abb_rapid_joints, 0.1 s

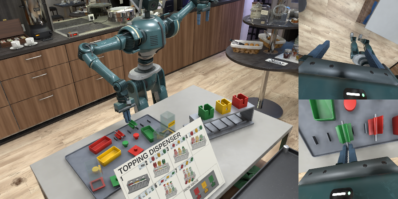R joints 70 100 -98 103 -96 53 15, 318 -551 55, 17 -4 -99, -17 -98 1, 6. L joints 157 64 -117 116 -50 110 -128, 301 291 430, 0 0 -100, 0 -100 0, 110. Torso joints 495. Base. Camera 1161 -1295 831, -58 64 -50, 76 64 -6
T_ROB_R: MoveAbsJ [70.5,100.2,-98.0,102.8,-96.1,53.1,14.8], vmax, fine, tool0;
T_ROB_R: g_MoveTo 6.3;
T_ROB_L: MoveAbsJ [157.1,64.3,-116.7,115.8,-49.9,109.7,-128.0], vmax, fine, tool0;
T_ROB_L: g_MoveTo 110.0;
Set_torso [494.8];
Set_base [0.0,0.0,0.0];

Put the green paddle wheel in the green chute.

T_ROB_R: MoveAbsJ [72.7,101.5,-93.1,105.1,-95.1,60.2,15.4], vmax, fine, tool0;
T_ROB_R: g_MoveTo 0.3;
T_ROB_L: MoveAbsJ [157.1,64.4,-116.7,115.8,-50.0,109.6,-128.1], vmax, fine, tool0;
Set_base [-0.1,-0.2,0.0];
